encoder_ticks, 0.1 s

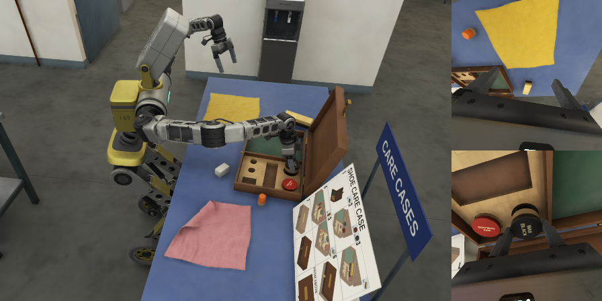R joints 109 32 -116 61 100 -71 42, 628 -276 67, 28 -7 -96, 26 97 0, 61. L joints 135 68 -98 116 114 -91 17, 381 247 230, 32 -22 -92, 57 82 0, 110. Torso joints 279. Base. Camera 277 -1286 1037, 5 75 -66, 100 -4 3
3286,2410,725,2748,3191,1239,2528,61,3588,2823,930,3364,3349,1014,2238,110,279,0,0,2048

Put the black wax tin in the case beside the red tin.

3274,2413,725,2752,3183,1251,2533,51,3588,2823,930,3364,3349,1014,2237,110,279,0,0,2048
